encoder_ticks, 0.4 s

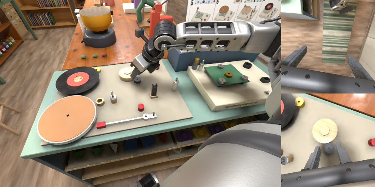R joints 81 69 -87 120 -114 63 39, 469 -253 58, 48 14 -87, 29 -96 0, 42. L joints 129 85 -99 125 111 -113 103, 290 350 211, 0 0 -100, -87 50 0, 110. Torso joints 322. Base. Head -32 48. Camera 107 -42 393, 57 -35 -74, -53 -85 0
2965,2835,1061,3414,750,2760,2494,42,3516,3018,927,3466,3310,766,3224,110,322,0,0,2048,1684,2593

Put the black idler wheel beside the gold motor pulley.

2968,2829,1005,3405,713,2719,2519,42,3520,3015,930,3463,3315,761,3225,110,319,0,0,2048,1686,2593
